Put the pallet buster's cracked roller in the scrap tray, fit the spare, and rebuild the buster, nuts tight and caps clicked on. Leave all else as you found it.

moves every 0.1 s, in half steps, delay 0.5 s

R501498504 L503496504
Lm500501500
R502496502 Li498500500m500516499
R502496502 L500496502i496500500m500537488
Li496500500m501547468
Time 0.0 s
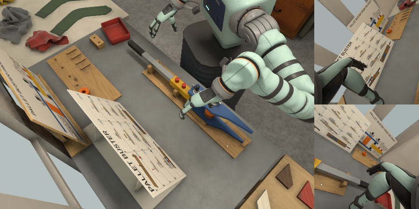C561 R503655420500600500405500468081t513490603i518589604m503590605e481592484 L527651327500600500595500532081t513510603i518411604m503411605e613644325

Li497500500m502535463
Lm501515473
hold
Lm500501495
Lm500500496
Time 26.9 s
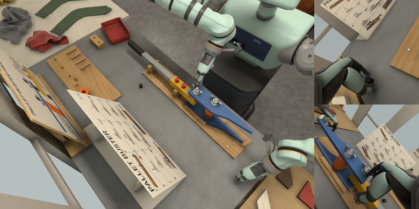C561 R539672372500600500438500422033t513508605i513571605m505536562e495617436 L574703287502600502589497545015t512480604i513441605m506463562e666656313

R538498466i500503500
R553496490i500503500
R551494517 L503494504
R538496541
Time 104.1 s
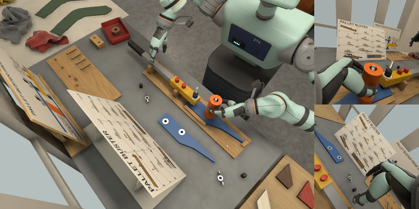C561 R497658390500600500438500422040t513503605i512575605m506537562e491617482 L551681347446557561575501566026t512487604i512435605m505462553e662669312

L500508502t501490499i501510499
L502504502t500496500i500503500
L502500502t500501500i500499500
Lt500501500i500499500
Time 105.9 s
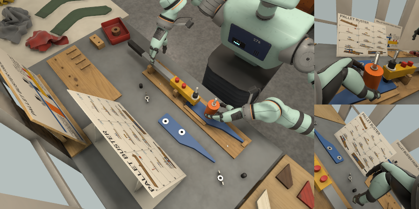C561 R497659389500600500438500422040t513503605i512575605m506537562e491617480 L552689347446557561575500566040t513496605i512425606m505463561e664673314

R517522407498510500500t500498500i500502500 L511446466497500496500t500498500i500502500
R516538413498510500500 L498462472486500488500t500497500i500503500
R514554425496508501500 L486476476477498479500t500501500i499500500
R509574446496506501500 L478484475474498475500t500501500i499500500
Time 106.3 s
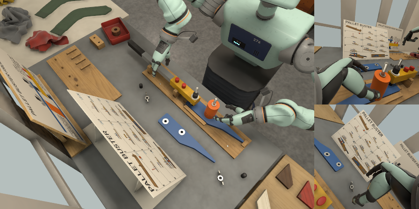C561 R500662371500600501432500427042t513502605i512576606m506537562e492613456 L559679339445557561575500566039t513496605i513425606m505464562e675656316

R503586467 L472488474474498475500t500496500i500505500
R502586488 L470490472472496474500t500498500i501502500
R500576500 L470490472472496474500t500496500i501504500
R499552504 L470492474472496476500t500497500i500502500
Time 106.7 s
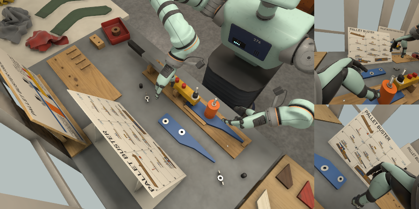C561 R503669350500600501427501432045t513500605i512579606m506537562e496617435 L560670331449565557575500566037t513495605i513427606m505464562e672650316

R501530504 L470494474472498476500t500497500i500504500
L472496476472498476500t500497500
L475500477472496476500t500496500i500504500
L477504481472496474500t500496500
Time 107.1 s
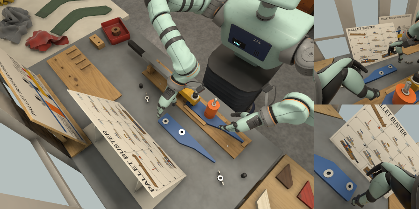C561 R504686344500600500425500433046t513500605i512579606m506537562e496624428 L555669324461582543574499568034t513493605i513430606m505464562e662649312

L477508483472498476500t500496500i500503500
R500498502 L478514485475498479500t500499500i500503500
L480526485479498483500t500495499i500507499m500500499
L483548482488498490500t500498500i500501500m500500501
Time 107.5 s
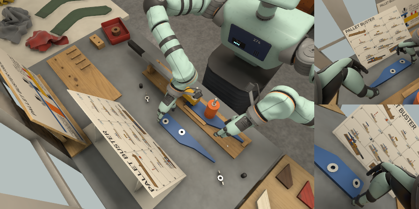C561 R504694344500600500425500433046t513500605i512579606m506537562e495628427 L549668317478594525572499569029t513490605i513433606m505464562e648646309

L486568484m500500501
L493580491
L498576498
L500556502
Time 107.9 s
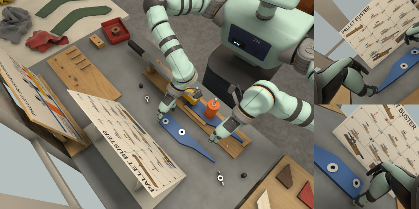C561 R504694344500600500425500433046t513500605i512579606m506537562e495628427 L545671312495600505571500570024t513486605i513436606m505464562e635643310

L501532504
L503512504
hold
hold
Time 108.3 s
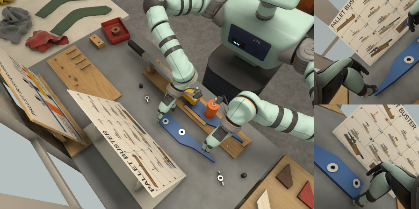C561 R504694344500600500425500433046t513500605i512579606m506537562e495628427 L541685308500600500570500571021t513484605i513438606m505464562e631650309

R501508504 L498506502
R499520504 L496518503
R496526503 L497526505
R496528503500498502500 L499528504
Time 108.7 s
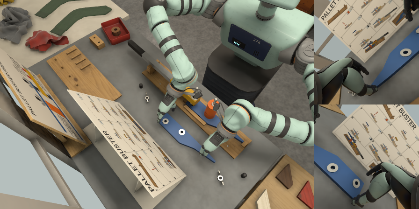C561 R504694344500600500425500433046t513500605i512579606m506537562e495628427 L541694308500600500570500571021t513484605i513437606m505464563e632655309

R498526502 L498524502
R500520502500500500500t500502500i500498500 L498518502t500497500i500503500
R501510504t500504500i500496500 L499510504t500495500i500506500
R501502504 L501504504t500495500
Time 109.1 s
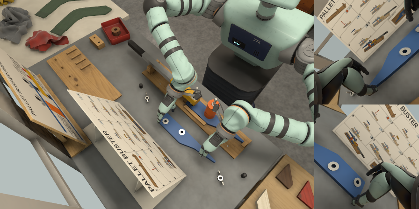C561 R504697344500600500425500433046t513500605i512579606m506537562e494630426 L541697308500600500570500571021t513484605i513437606m505464563e631657309

Rt500503500i500496500 Lt500495500i500506500
R500498502t500503500i500496500 Lt500495500i500506500
Rt500503500 Lt500495500i500506500
Rt500503500i500496500 Lt499495500i500507500
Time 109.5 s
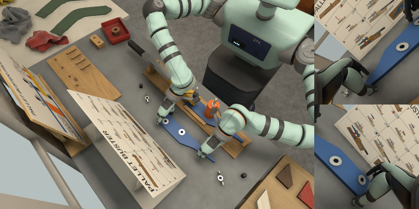C561 R503703344500600500426500433045t513500605i512578606m506537562e494633425 L540703308500600500570500571020t513484605i513438606m505464563e631660309

Rt500503500i500501500 Lt499498499i500504499
Rt500499500 Lt500491497i501511496m500500499
Rt500506500i501492500 Lt502483494i503518493m500500497
Rt501515499i502483499m500500497 Lt502478492i504522491
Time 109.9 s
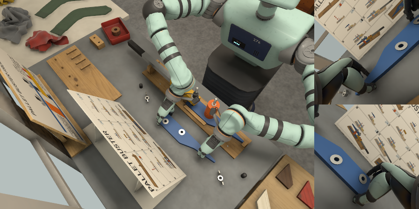C561 R503704344500600500426500433039t513504605i512573606m506537562e494633425 L540703309500600500570500571011t513478605i513444606m505464563e631660309

Rt501522497i502477497 Lm500500497
Lt502482494i503519493m500500497
Rt502522497i502477496m500500497 L500496502t502479492i503522490
R500490502 L500490502m500500497
R500480502m500500497 L500482502t501485495i502516494
